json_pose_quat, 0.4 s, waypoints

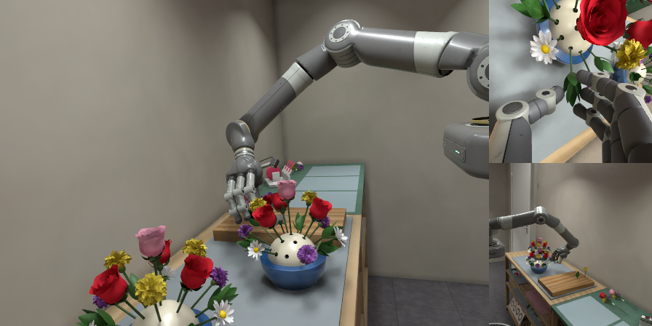R 633 12 138, -25 61 -75, 17 79 59, 23, tips 0 -22 175, 30 17 177, 0 25 179, -30 16 176. Base. Camera 321 837 426, 35 -92 -16, -94 -34 -9
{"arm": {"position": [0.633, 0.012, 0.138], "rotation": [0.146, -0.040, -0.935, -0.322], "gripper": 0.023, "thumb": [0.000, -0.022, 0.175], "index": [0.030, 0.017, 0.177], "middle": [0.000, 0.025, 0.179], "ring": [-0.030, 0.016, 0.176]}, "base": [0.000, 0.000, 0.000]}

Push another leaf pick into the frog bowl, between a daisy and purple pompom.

{"arm": {"position": [0.623, 0.018, 0.132], "gripper": 0.009, "thumb": [0.000, -0.013, 0.172], "index": [0.030, 0.016, 0.177], "middle": [0.000, 0.015, 0.175]}}
